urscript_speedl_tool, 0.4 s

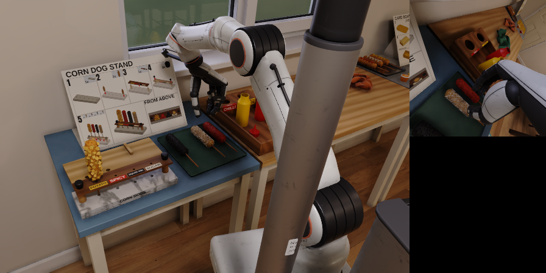R 26 625 1084, -1 96 -29, 76 19 62, 39, tips 21 36 177, 33 97 178, 9 97 177, -14 57 94, -30 56 85. Base. Camera 749, 2 56 83, 100 -4 0

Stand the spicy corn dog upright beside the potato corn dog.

speedl(in_tool([0.029, 0.112, 0.055, -0.67, 0.45, 0.33]), a=5)
rq_move(181)
set_thumb([0.000, 0.000, 0.000])
set_index([0.000, 0.000, 0.000])
set_middle([0.000, 0.000, 0.000])
set_ring([0.000, 0.000, 0.000])
set_little([0.000, 0.000, 0.000])
set_base([0.000, 0.000, 0.000])
